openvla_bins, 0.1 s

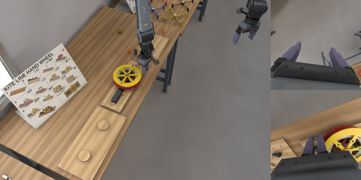R 61 -130 1608, 0 59 80, -56 67 -49, 15. L 599 -285 1414, 0 59 81, 94 -28 20, 94. Base. Camera 2097, 0 -59 -81

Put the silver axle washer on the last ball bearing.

112 127 120 128 136 139 34 128 128 128 128 128 128 255 128 128 128
